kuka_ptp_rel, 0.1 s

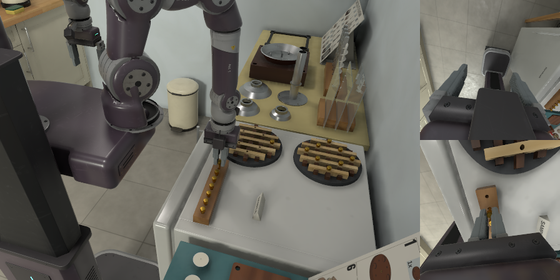R joints 45 10 71 96 -1 4 135, 230 -360 62, -1 1 -100, 1 -100 -1, 12. L joints -7 20 10 120 0 30 7, 387 147 231, 0 0 -100, 0 -100 0, 94. Torso joints 832. Base. Camera -475 -504 704, 76 19 -62, 27 -96 3

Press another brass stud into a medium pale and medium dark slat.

R: PTP_REL {A1 -0.32, A2 -0.79, A3 -1.60, A4 0.20, A5 0.20, A6 2.21, A7 0.13}
R: GRIP(0.4)
L: PTP_REL {A1 -0.04, A2 0.03, A3 -0.02, A4 -0.05, A5 -0.02, A6 0.05, A7 0.06}
